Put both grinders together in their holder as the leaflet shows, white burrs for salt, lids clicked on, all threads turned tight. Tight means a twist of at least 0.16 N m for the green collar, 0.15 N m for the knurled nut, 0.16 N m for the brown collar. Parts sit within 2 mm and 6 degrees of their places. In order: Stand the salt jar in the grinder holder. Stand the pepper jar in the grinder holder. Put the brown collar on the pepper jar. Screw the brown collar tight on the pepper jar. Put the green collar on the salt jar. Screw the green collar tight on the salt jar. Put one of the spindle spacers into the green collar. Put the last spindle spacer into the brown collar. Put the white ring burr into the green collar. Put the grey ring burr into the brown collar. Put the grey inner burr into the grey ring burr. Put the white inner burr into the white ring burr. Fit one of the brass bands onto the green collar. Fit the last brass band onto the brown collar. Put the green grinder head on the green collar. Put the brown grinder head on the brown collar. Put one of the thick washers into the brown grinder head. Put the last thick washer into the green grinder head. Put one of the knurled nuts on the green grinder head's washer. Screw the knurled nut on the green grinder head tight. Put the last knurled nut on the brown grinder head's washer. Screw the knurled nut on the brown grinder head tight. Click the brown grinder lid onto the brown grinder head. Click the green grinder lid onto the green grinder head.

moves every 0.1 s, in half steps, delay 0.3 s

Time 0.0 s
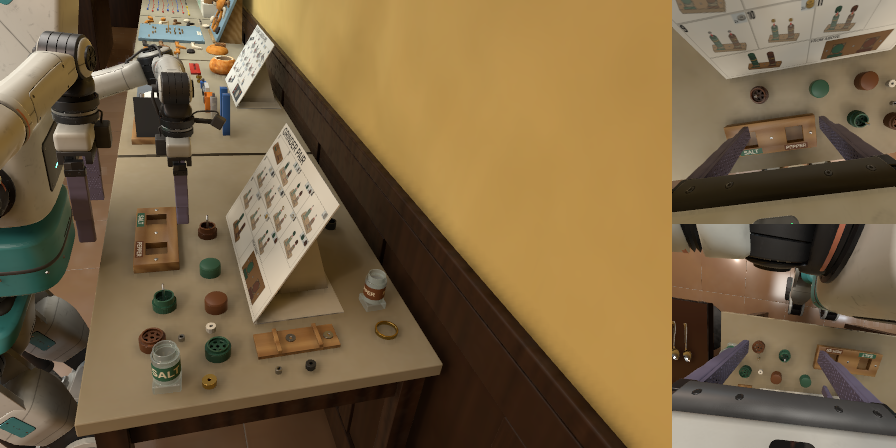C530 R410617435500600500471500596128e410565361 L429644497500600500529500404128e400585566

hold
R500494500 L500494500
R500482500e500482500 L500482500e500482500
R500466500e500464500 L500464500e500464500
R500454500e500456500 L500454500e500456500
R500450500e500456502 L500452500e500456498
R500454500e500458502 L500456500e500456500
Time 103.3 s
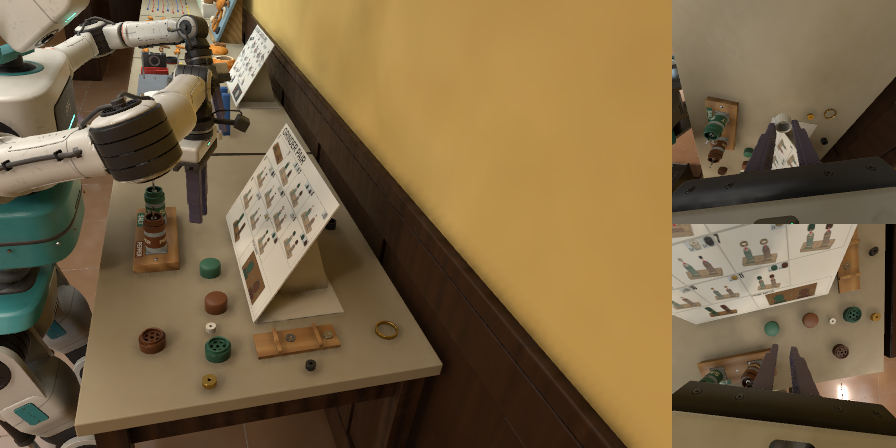C530 R446632468500600500495500400022e448561393 L433626566526591469577499564030e346583607

L439500385499540502500
L439504387499540502500
L443508395498536500500
L455524418498528500500
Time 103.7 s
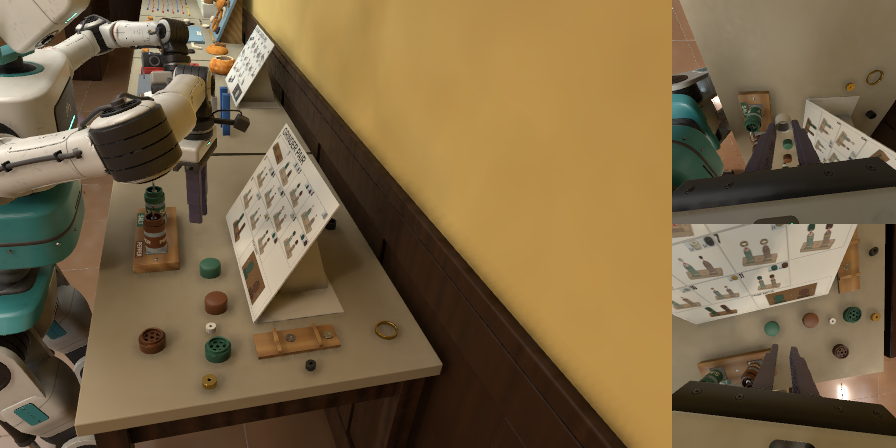C530 R446632468500600500495500400022e448561393 L420626540516592463592499538030e347581607

L470538444496520501500
L484542469496512501500
L493540489
L498532499e501504498
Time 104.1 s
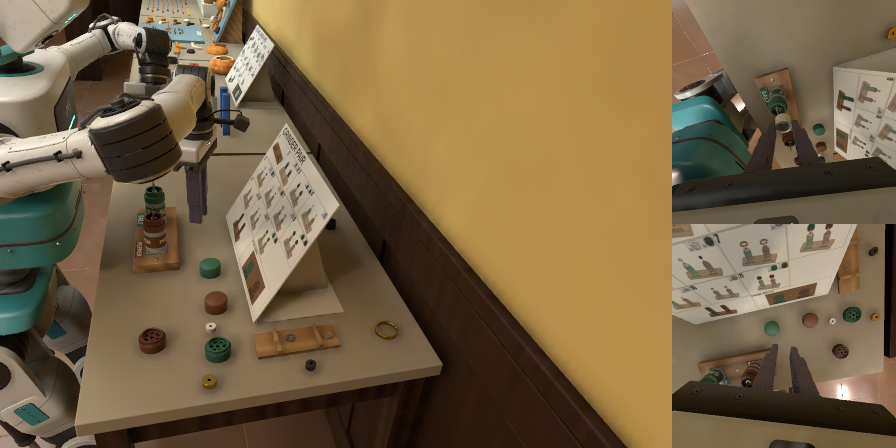C530 R446632468500600500495500400022e448561393 L409630521507592461599499515030e357579605

L500522500
L502512500
hold
hold
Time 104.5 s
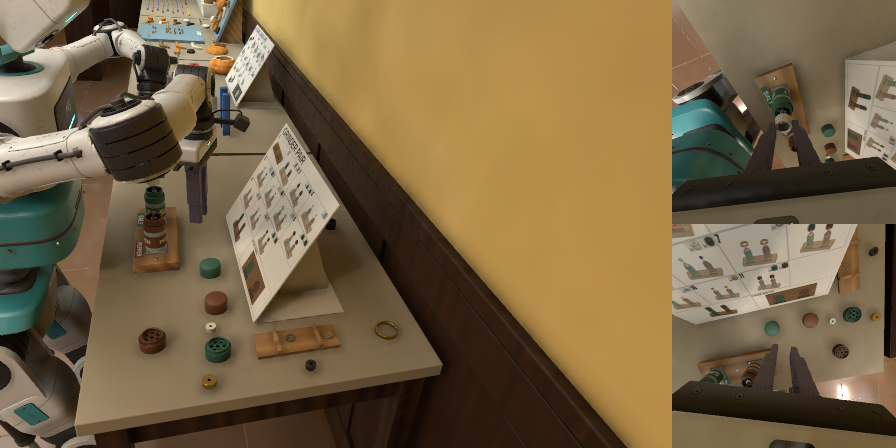C530 R446632468500600500495500400022e448561393 L407638518505591459599500511030e359581605

L500500500
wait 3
L500502500
L500504500
L500506500
L500510500
L500512500
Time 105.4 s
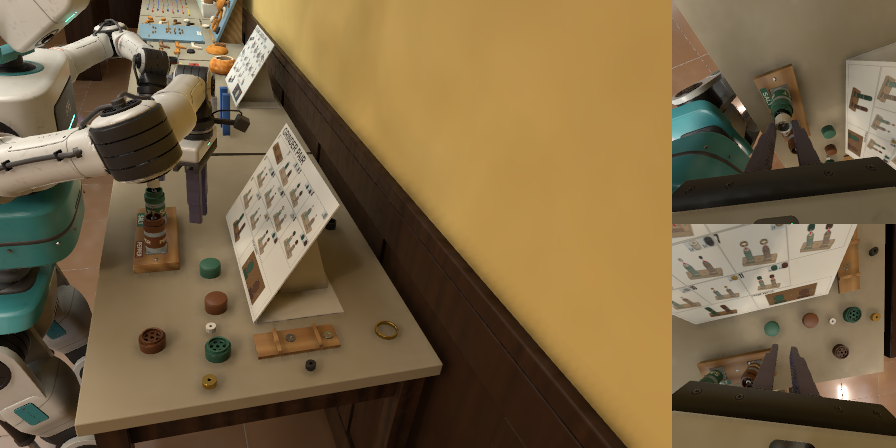C530 R446632468500600500495500400022e448561393 L407640518505591459599500512030e359581605

L498510500
L498510500
L500512500
L500512500
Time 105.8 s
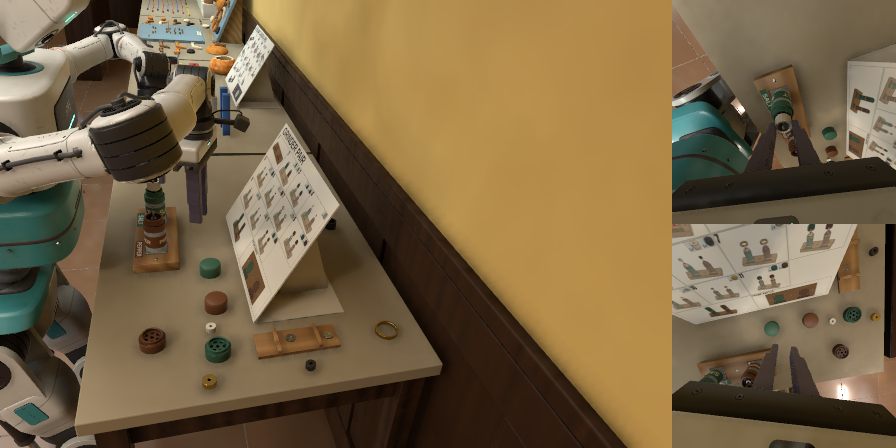C530 R446632468500600500495500400022e448561393 L407642518505591459599500512030e359582605

L500508500
hold
hold
hold
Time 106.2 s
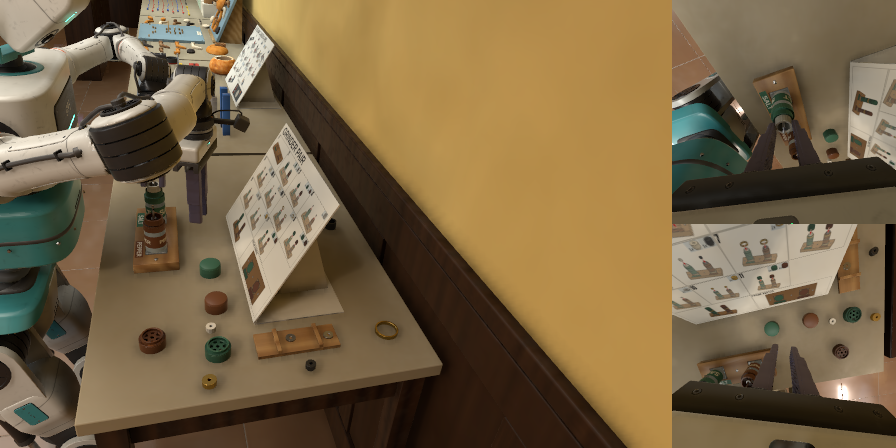C530 R446632468500600500495500400022e448561393 L407644518505591459599500512030e359583605

L500500500500500500511
hold
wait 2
L500494500
L500482500
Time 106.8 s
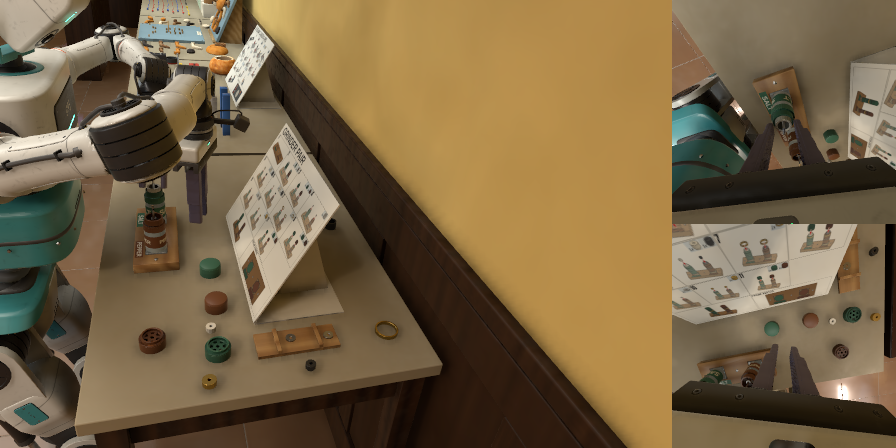C530 R446632468500600500495500400022e448561393 L407645518505591459599500512041e359583605

L500464500
L500446500
L500444500
L502458500
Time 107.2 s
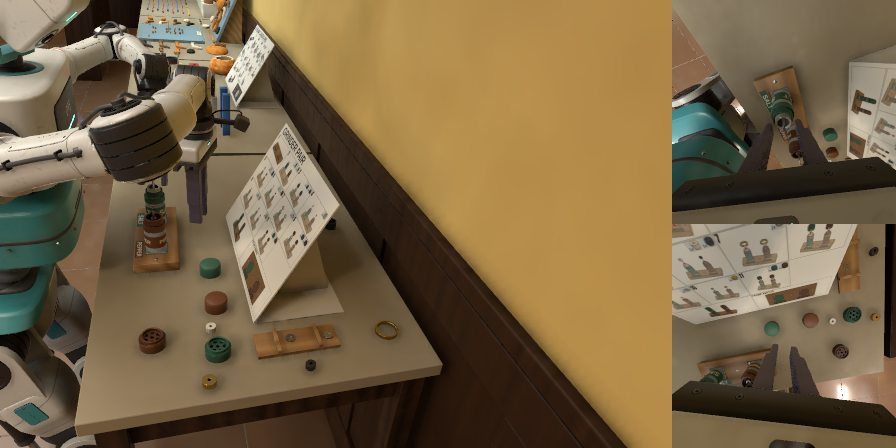C530 R446632468500600500495500400022e448561393 L407642518505591459599500512041e358583605

L502474500
L500490500
hold
hold
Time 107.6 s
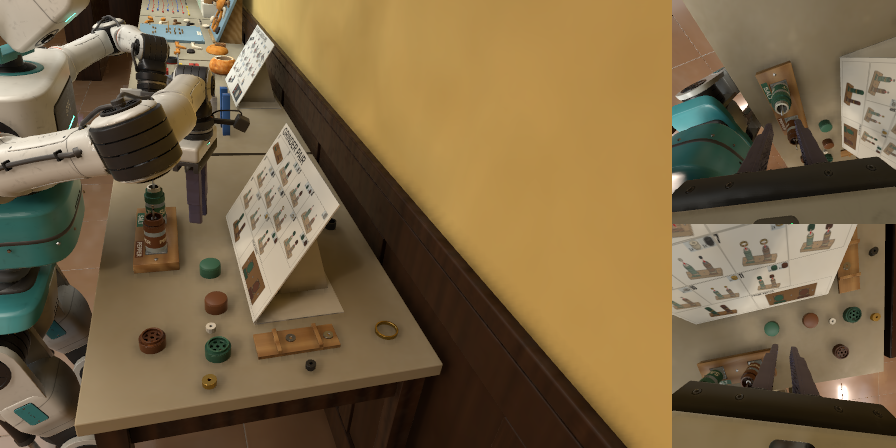C530 R446632468500600500495500400022e448561393 L407631518505591460599500512041e359579605

B501500495
B504500481
B507500464
R501500498 B509500452
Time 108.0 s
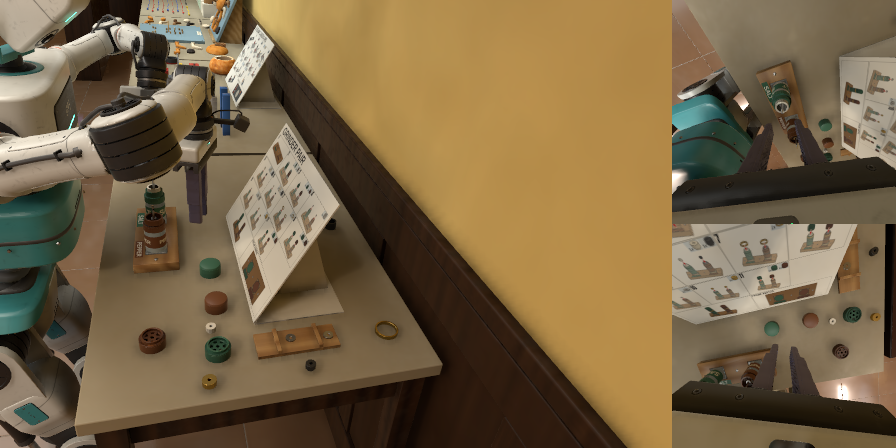C530 R446632468500600500495500400022e448561393 L407631518505591459599500511041e359579605

L501500498 B510499452
B508499461
B504500479
hold
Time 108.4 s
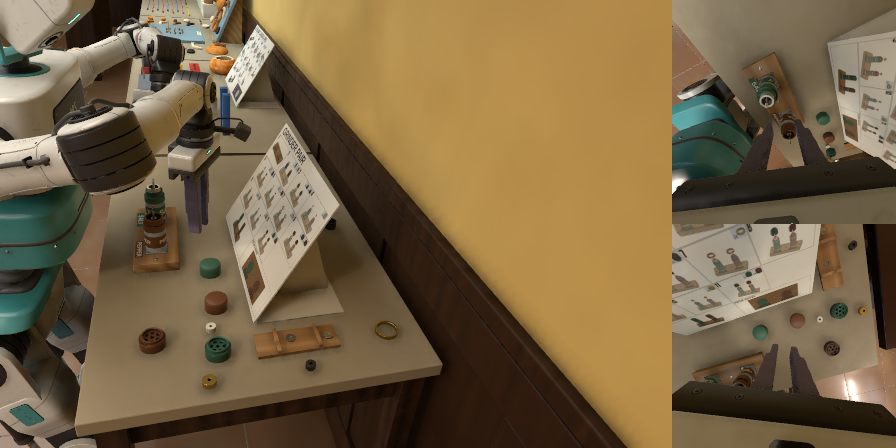C530 R448632457500600500483500401022e442561384 L416631512500591459600500500041e375579604

R499500502 L497500503
R500500502
hold
hold
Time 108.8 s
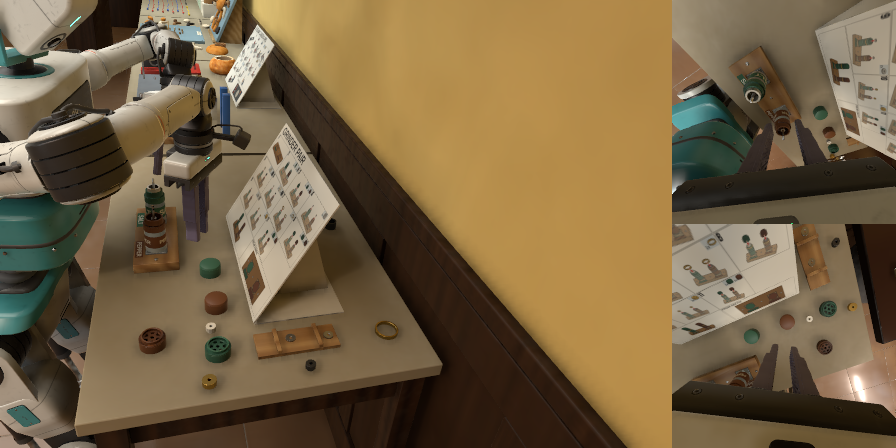C530 R449632452500600500478500402022e438561377 L420631508498591459600500494041e388579602

hold
L502496510500500500506
L507494521500498500500
L520498547498494500500
L529506575496492501500
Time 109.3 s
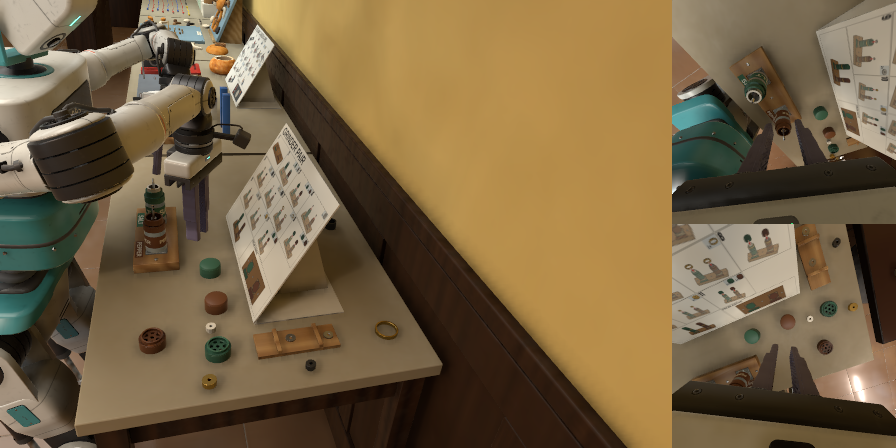C530 R449632452500600500478500402022e438561378 L419631508498591459600500494041e387579602

L536516596496492501500
L543522607496490501500
L549526607498488499500
L556528600498488499500
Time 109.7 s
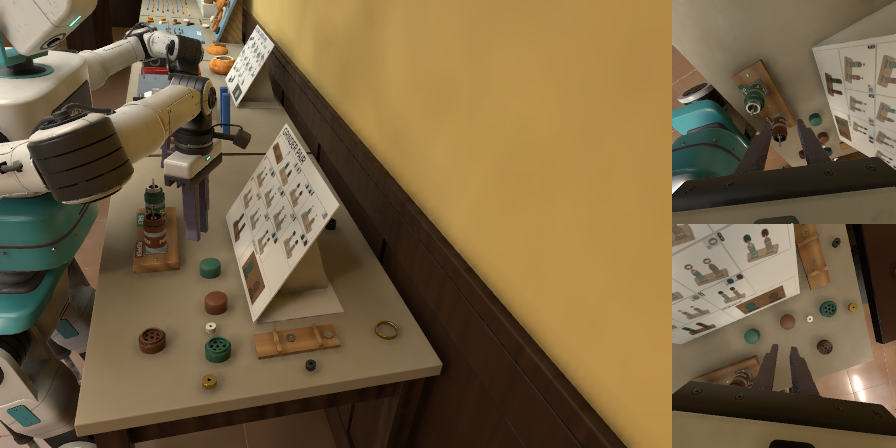C530 R449632452500600500478500402022e438561378 L424630518499590457600500498047e378582605

L574530581496486499500
L594532561496484499500
L608536545496482499500e557498490
L616538535496482499500e570498485
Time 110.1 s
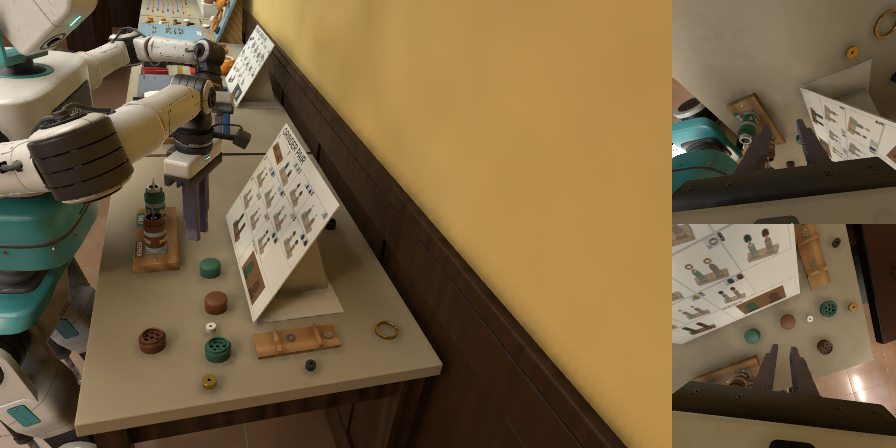C530 R449632452500600500478500402022e438561378 L434636542503589454600500506047e367587608

L617538533495482497500e575504479
L618536528495482497500e576510475
L618534518495482495500e581512468
L616534502497482495500
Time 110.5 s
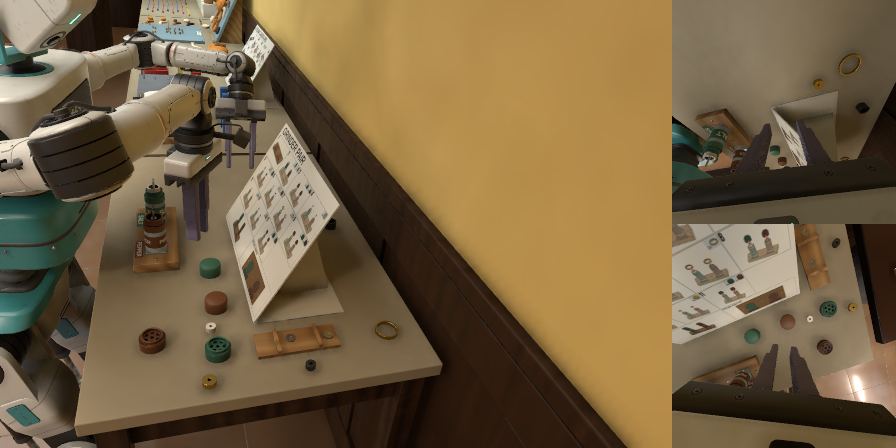C530 R449632452500600500478500402022e438561378 L457643553509586450598501519047e378587606

L614530476497484497500
L609528450497486497500
L607526434497486497500
L604524429497486497500
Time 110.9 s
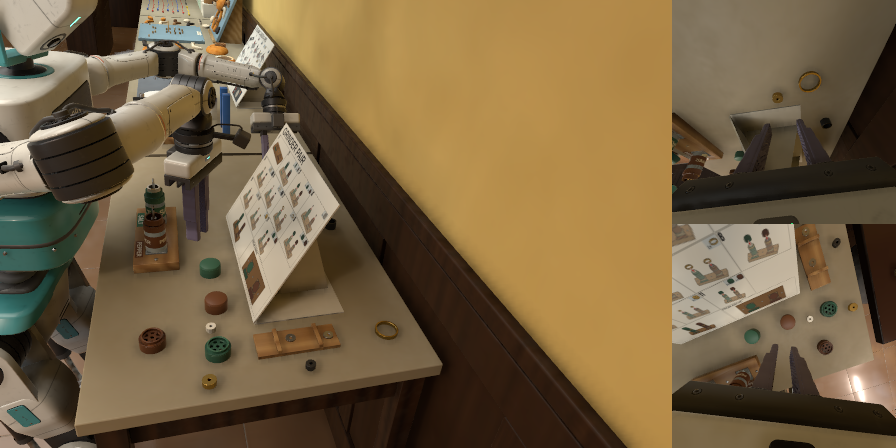C530 R449632452500600500478500402022e438561378 L482651558517584448595501532047e396590599

L592526432497488497500
L578528441499490496500
L553526458499494496500
L529518476
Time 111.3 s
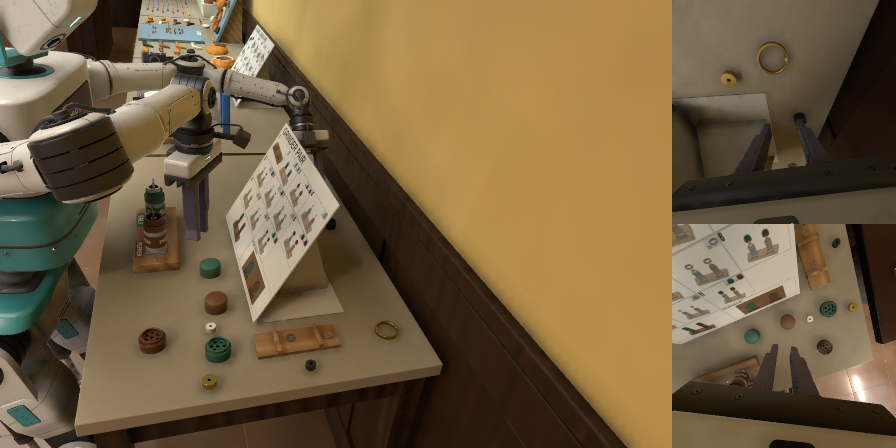C530 R449632452500600500478500402022e438561378 L505657546522582447591501541047e415594584

L512510489
hold
hold
hold
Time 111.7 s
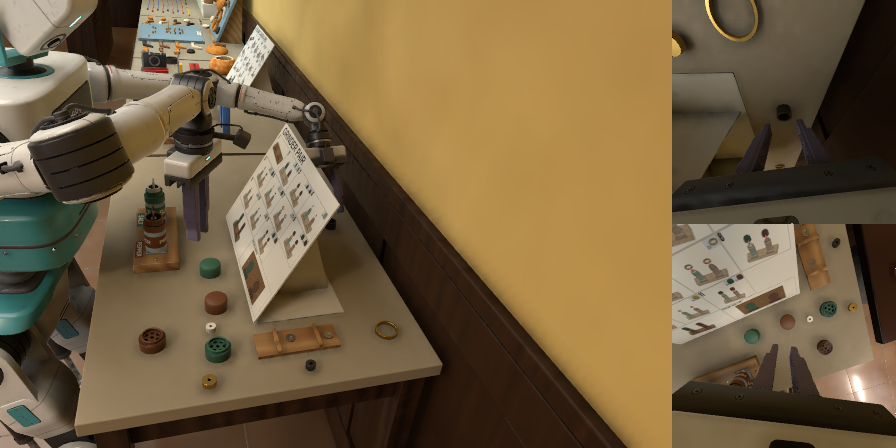C530 R449632452500600500478500402022e438561378 L517663537526581447590501544047e425598570

hold
hold
L502512500
L502524501
L500526500
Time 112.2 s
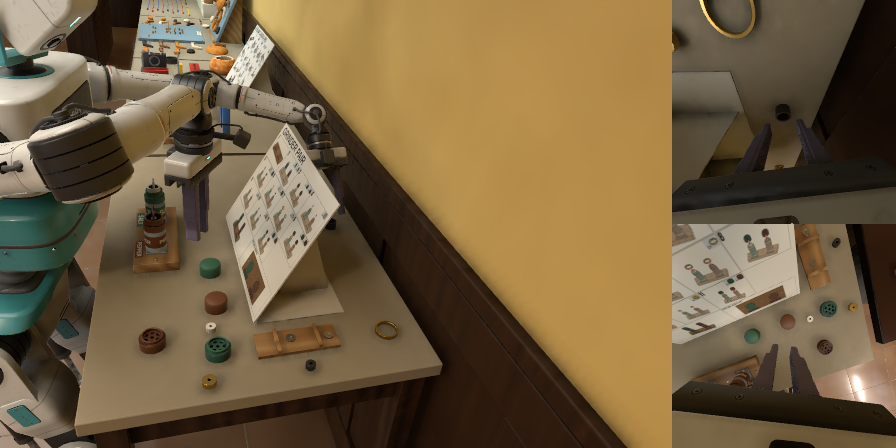C530 R449632452500600500478500402022e438561378 L517663537526581447589500545047e425599570

L500522500500498500478
L500514500
hold
hold
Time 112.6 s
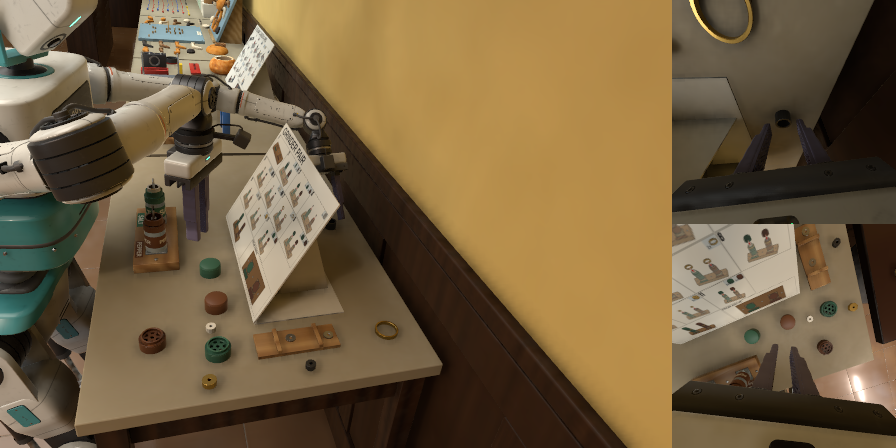C530 R449632452500600500478500402022e438561378 L517668537526581447589500545047e425601569

hold
hold
R502500500500500500513 L499498502
R507498496 L495488503500502500495
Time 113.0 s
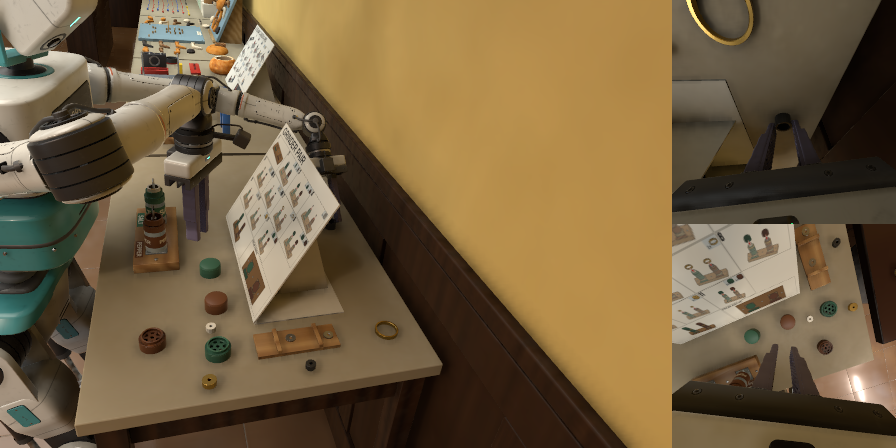C530 R449632452500600500478500402022e438561378 L517669537527581447589500545030e425602569

R516500488 L487476505500504500500
R537510474 L463456515500508500500
R560524460 L438442526500512500500
R576538448 L416432535498516500500e436458582
R586548441 L401428541499518502500
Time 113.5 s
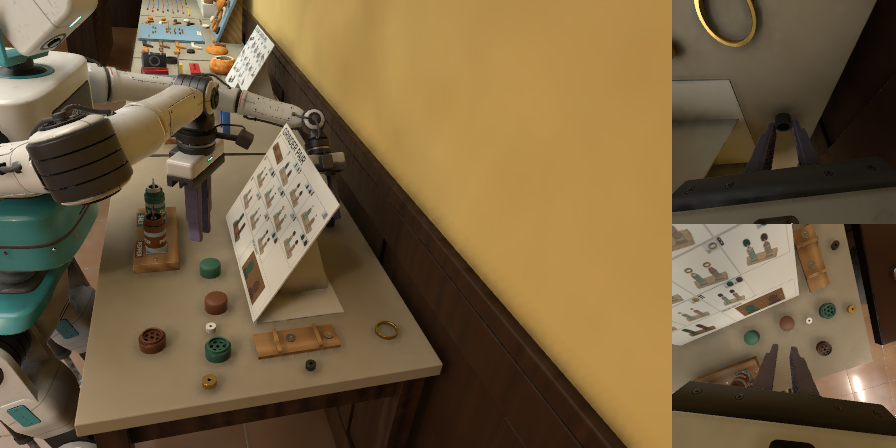C530 R451632451500600500478500402030e438562377 L516666538526581447590500544030e424600571

R590550440 L397426542499520502500
R590552439 L397428542499520502500
R592552438 L396428544499520502500
R592552438500502498500 L396428544499520502500
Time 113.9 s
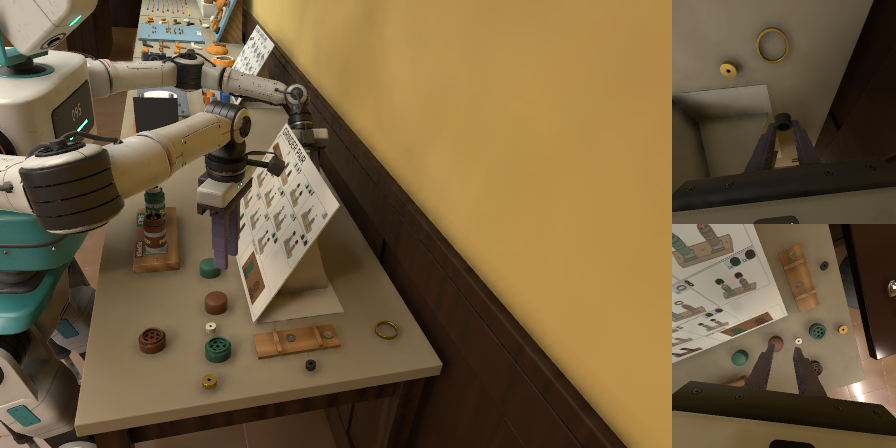C530 R467639440499600500478500402035e437568371 L499652545521581445594499535030e410592589

R592550440 L398426544498520500500
R591550442 L399428540498522500500
R582550447 L400434529500522502500
R567548456 L406442511500522502500
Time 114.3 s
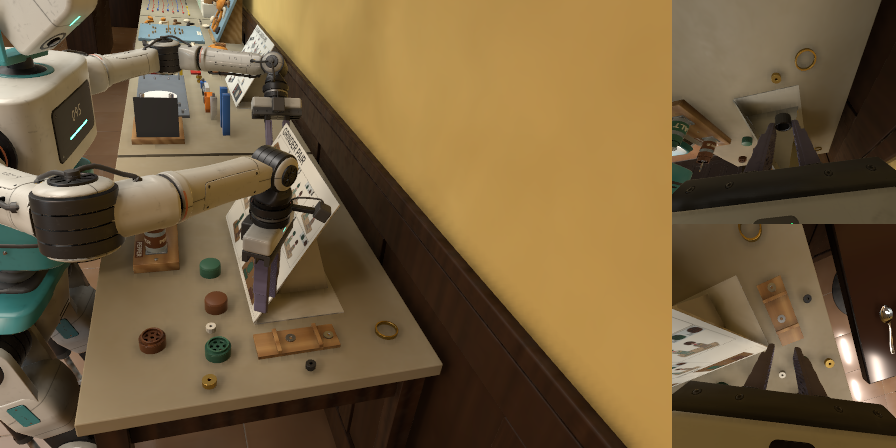C530 R487651426499600500477500403035e439576370 L476636555513581443598500521030e392587600

R545538472 L418458469499524502500
R524526488 L429476429499526502500
R512512497 L439488402500528502500e502492500
R504502499 L443494386498530500500e517486494
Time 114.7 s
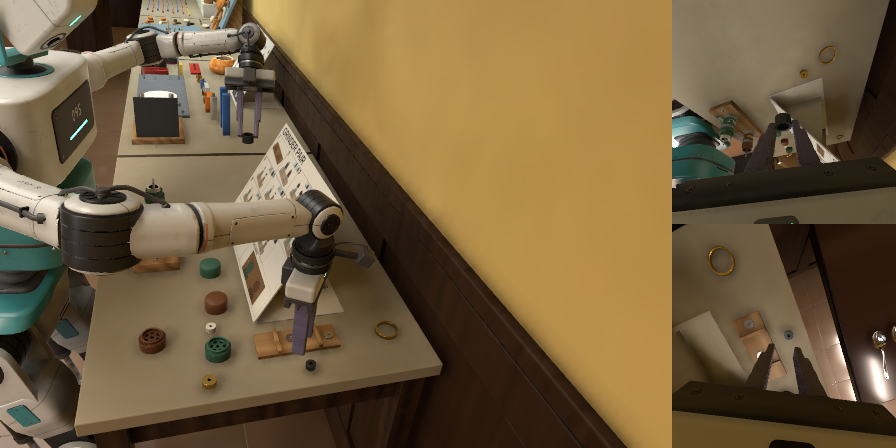C530 R505662415499600500477500403035e442583375 L454622561504581442600499506030e378584606

Re500494500 L445498380498530500500
L445500380498528500500
L445498380498528500500
L445498380498528500500
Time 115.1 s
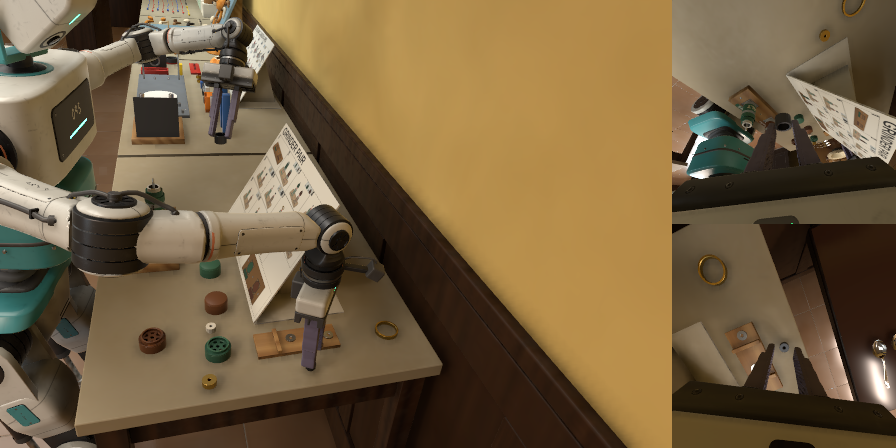C530 R508666413500600500477500403035e443585377 L440619541492581442599500485030e377583606

L445498380498528500500
L446502382498526500500
L451514393498524500500
L459528409497520503500
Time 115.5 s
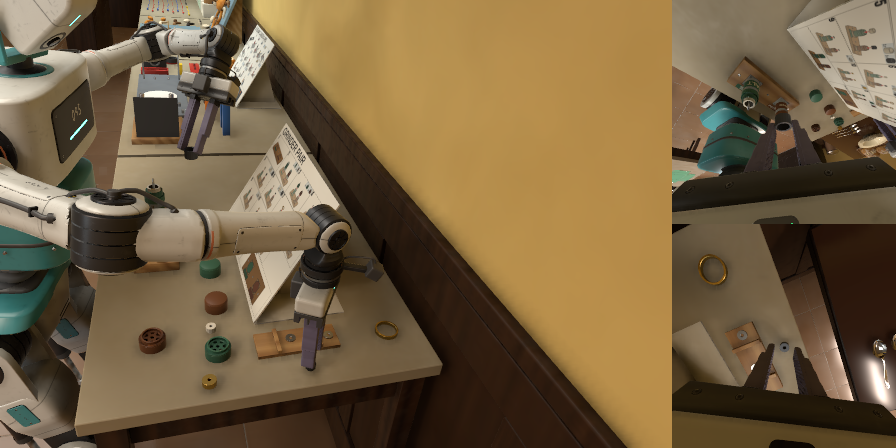C530 R508666413500600500477500403035e443584377 L428619515480582446594500465030e388580602

L472550439497514503500
L487570466498508500500e525520484
L494566485
L499550496
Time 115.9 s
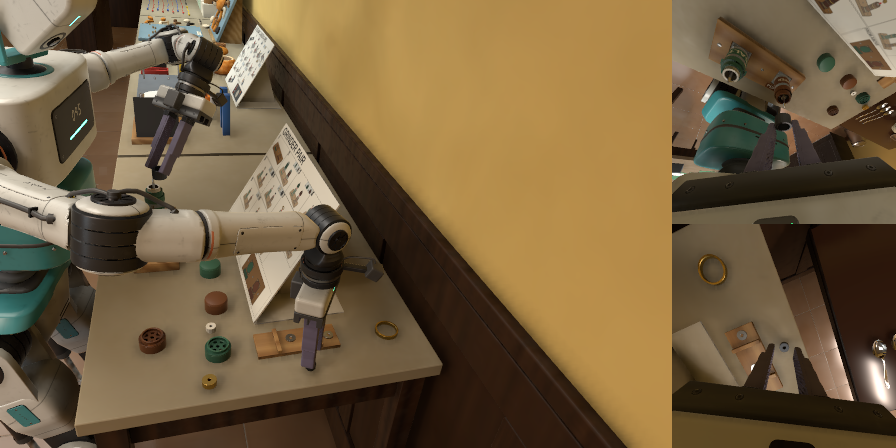C530 R508666413500600500477500403035e443584377 L417622491469581450586501448030e405578592

L500534500
L500524500
L502512500
L500506500
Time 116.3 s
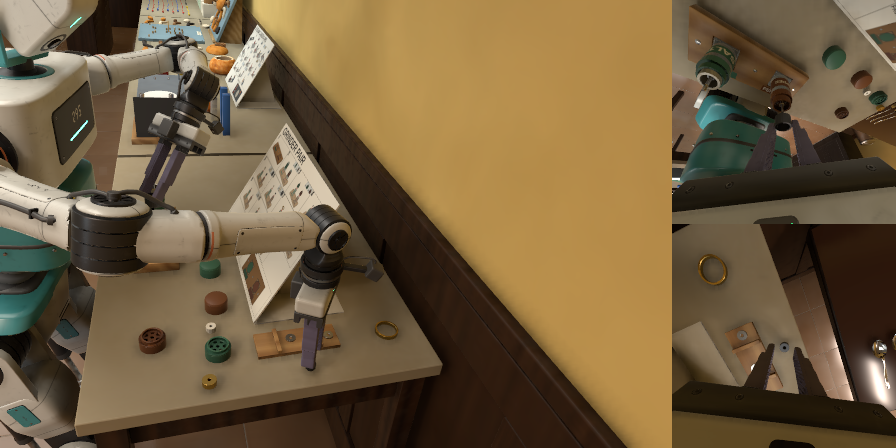C530 R508666413500600500477500403035e443585377 L415636487467581451584500445030e409583590

hold
hold
hold
hold
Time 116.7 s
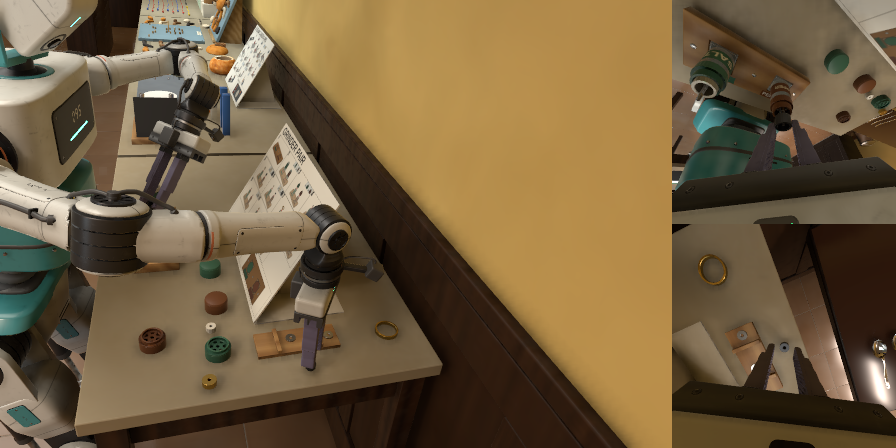C530 R508666413500600500477500403035e443585377 L415639487468581451584500445030e409585590

hold
L500500500
L500504498
L500508498
L500510500
L500510500
L500510500
L500512500
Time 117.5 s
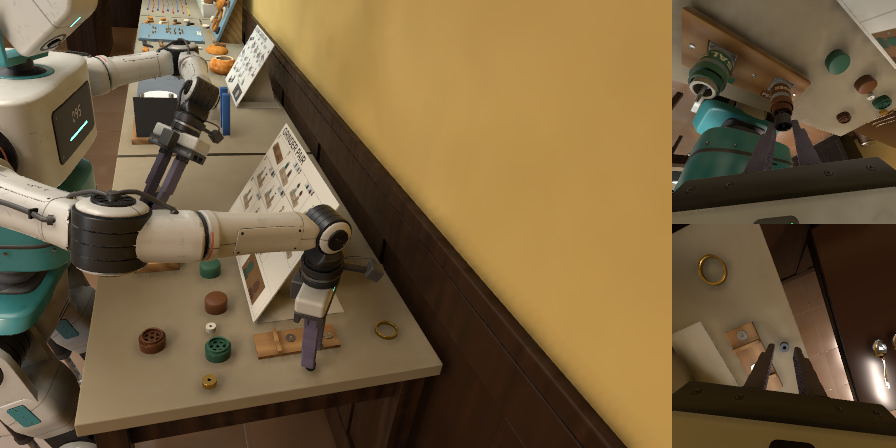C530 R508666413500600500477500403035e443585377 L415640487467581451584500445030e409585590

L500512500
L500510500
hold
hold
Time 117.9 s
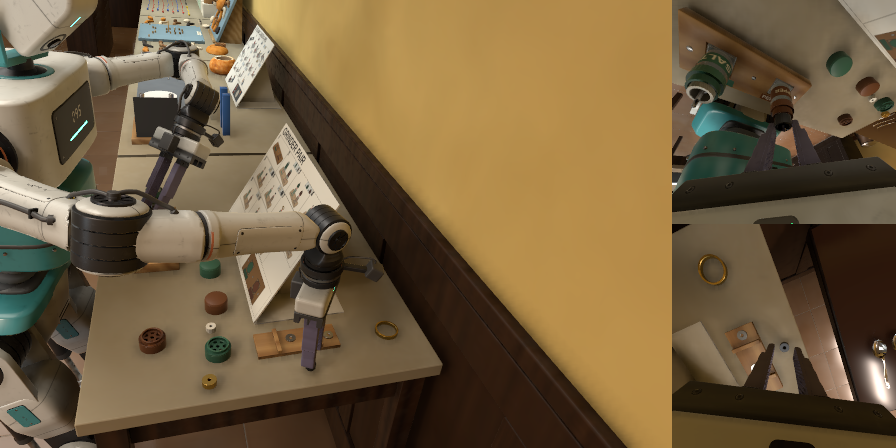C530 R508666413500600500477500403035e443585377 L415643487467581451584500445030e409586590

L500500500
hold
R500502500
R500512500
R502522500
R502526500
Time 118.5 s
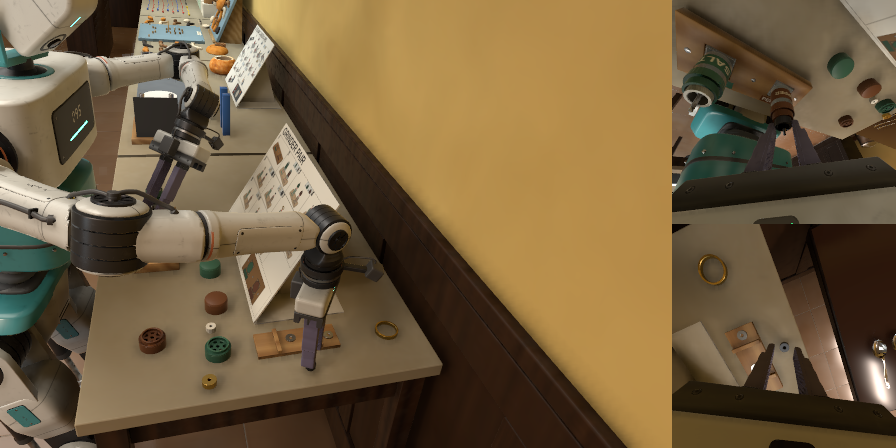C530 R508666413500600500477500403035e443585377 L415644487468581451584500445030e409587590

R500522500500500500479 L500500500500500500511
R500514500
hold
R500500500
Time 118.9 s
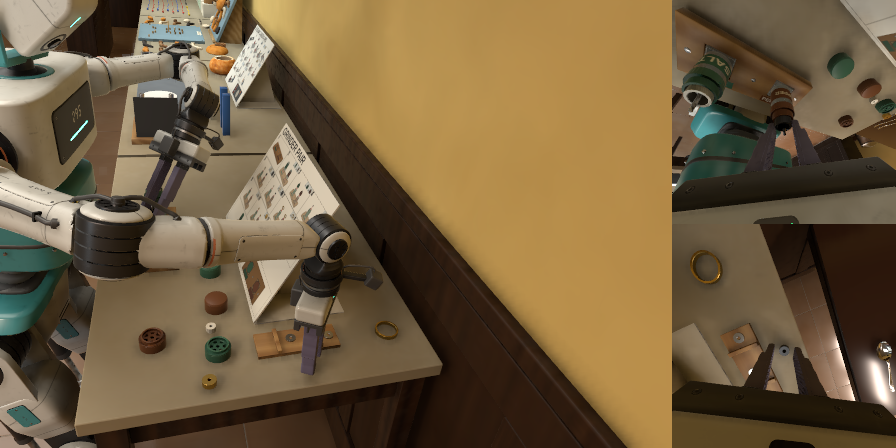C530 R508670413500600500477500403035e444587377 L415644487468581451584500445030e409587590

hold
hold
R500498500 L500498500
R494490501 L500490500
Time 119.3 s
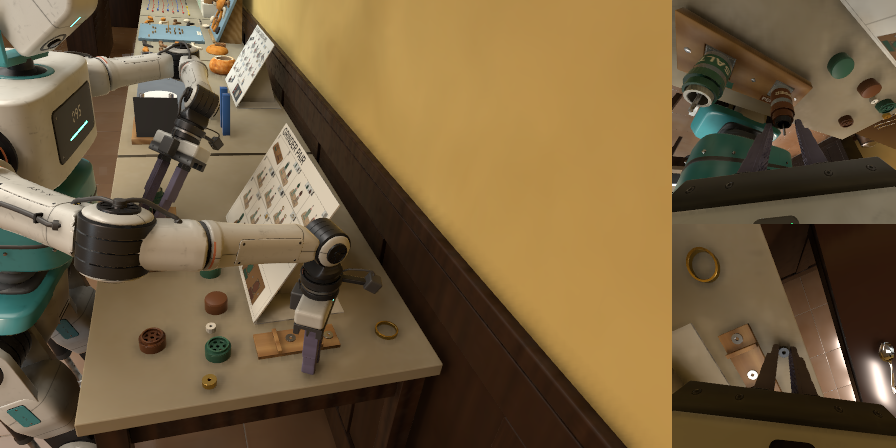C530 R508671413500600500477500403019e444588378 L415644487468581451584500445041e409587590

R485482506500498500500 L500478502
R461472518500494500500 L503466514503494497500
R433464531500490500500 L508458531507486494500
R408460544500488500500 L516464564517474492500
R393462551500486502500 L524476597524460490500e421464546
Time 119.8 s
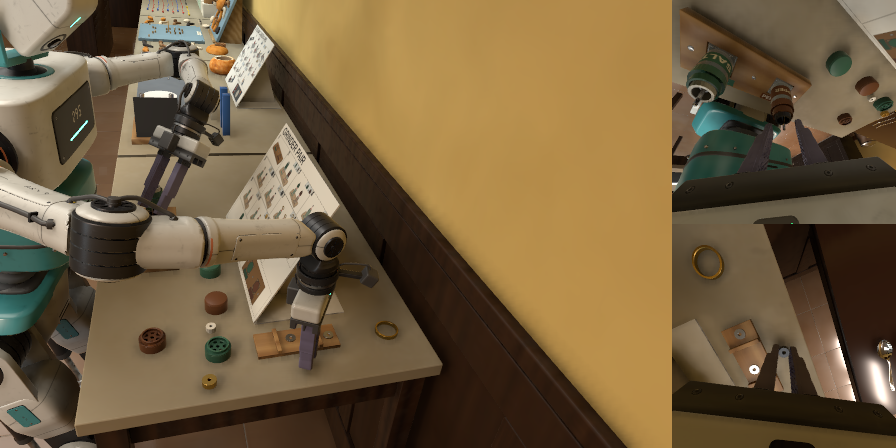C530 R505669414500600500478500402019e443586376 L415641487468581451584500446041e409586590

R386464555501484504500 L528486621531450490500
R384464556501484504500e484472483 L529492635535446491500
R386464555500486502500 L530494639538444495500
R388464557500486502500 L529492641539444499500
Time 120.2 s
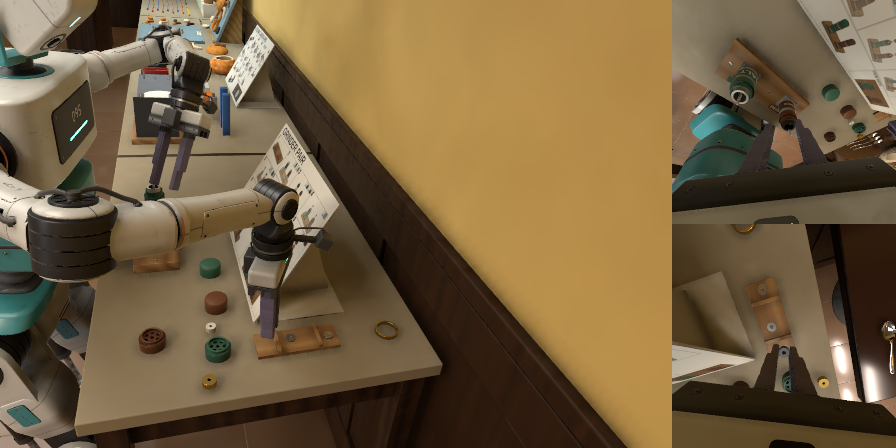C530 R485660424501600500488500401019e437580368 L420634504486589457595500468041e397579598

R392464564499484504500 L526492638538444503500
R401464574499484504500 L522492629537448507500
R413464588500484502500e530464565 L514494599529460507500
R419464598500484502500e535460584 L510496565520474505500
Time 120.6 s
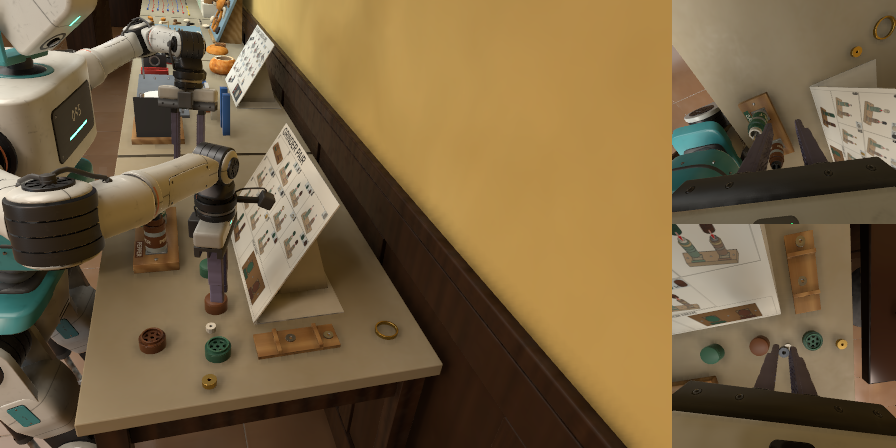C530 R460652436501600500500500400019e435575365 L426632535502598481599500511041e379578605

R422462602500484502500e533462599 L506498533511488503500
R425464603500484502500e528466604 L502500510
R425462605502486501500e519466611 L500500502
R425464603502486501500e509468611
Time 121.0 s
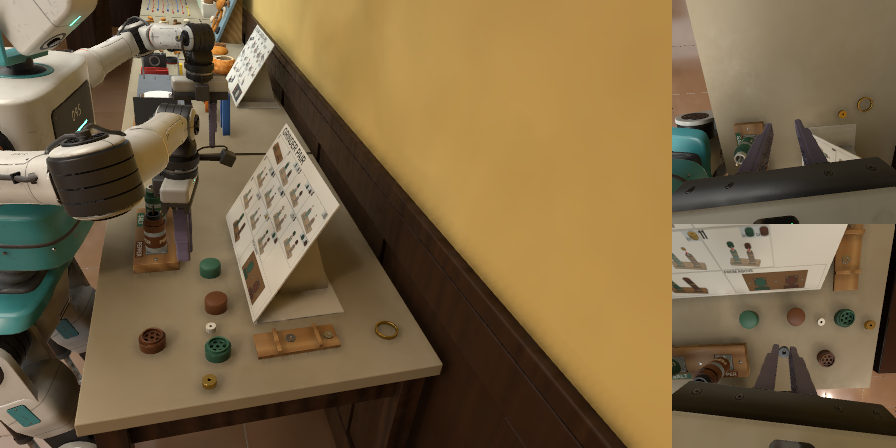C530 R440644456501600499512499401019e441567379 L429630554500600499593500537041e375578606

R434472591502486501500
R447482575502488501500
R464492552502492501500
R479498532
